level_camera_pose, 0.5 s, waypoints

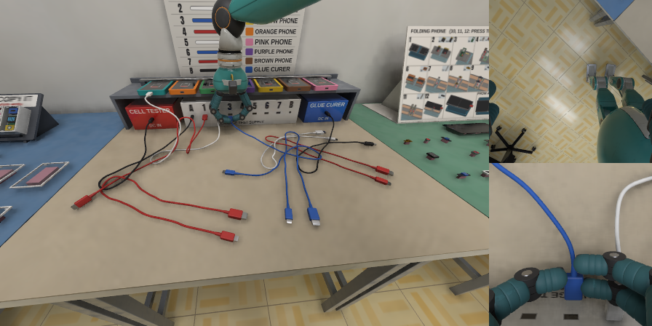R -39 215 465, -3 100 0, -98 -3 -19, 7, tips 0 -11 129, 12 11 130, -12 16 131. L -401 -236 -157, 0 100 0, 70 0 72, 126, tips 0 75 145, 12 -74 147, -12 -74 147. Base. Head -46 39. Camera 254, 0 63 78, 100 0 0
R490554366497600500402497481007t500500500i500500500m500500500 L400441211500600500570500572126t500500500i500500500m500500500 B500500500 E500500

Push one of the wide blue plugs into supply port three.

R490554369498600501402498482000t500515489i500489493m500483491 E501500
